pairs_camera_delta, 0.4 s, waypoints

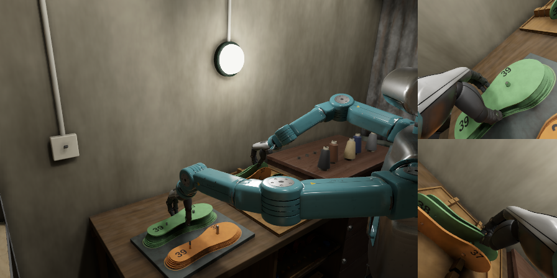R 221 112 1326, -7 87 49, -58 -44 68, 0, tips 15 41 124, 23 55 125, 6 55 125. L -96 265 995, 1 95 32, 65 24 -72, 60, tips 16 -9 124, 23 -86 126, 6 -82 125. Base. Camera 614, 0 -95 -30

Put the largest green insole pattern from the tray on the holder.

R: position x=-1 y=-79 z=-39 rotation rx=-3.5 ry=+2.8 rz=+1.6 thumb thumb_x=+2 thumb_y=+15 thumb_z=-6 index index_x=-1 index_y=-7 index_z=-3 middle middle_x=+0 middle_y=-7 middle_z=-4 | L: position x=+0 y=+14 z=+5 grip=+5 thumb thumb_x=+0 thumb_y=+2 thumb_z=+0 index index_x=+0 index_y=-2 index_z=+0 middle middle_x=+0 middle_y=-2 middle_z=+0 | base forward=+0 left=+0 turn_left=+0.0
